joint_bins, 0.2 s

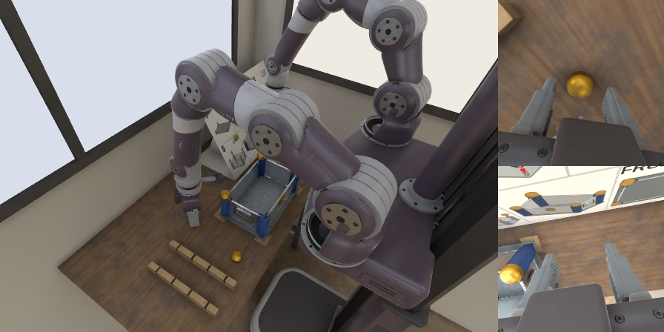R joints 10 27 35 93 0 24 -11, 430 -255 152, 0 0 -100, 2 -100 0, 58. L joints -3 64 6 98 1 12 47, 457 164 35, 0 0 -100, 71 -71 1, 58. Torso joints 838. Base. Camera 66 523 756, 35 -62 -70, -84 -54 5

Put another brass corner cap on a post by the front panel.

128 128 128 128 128 128 128 156 128 136 130 122 128 124 128 157 128 128 128 128
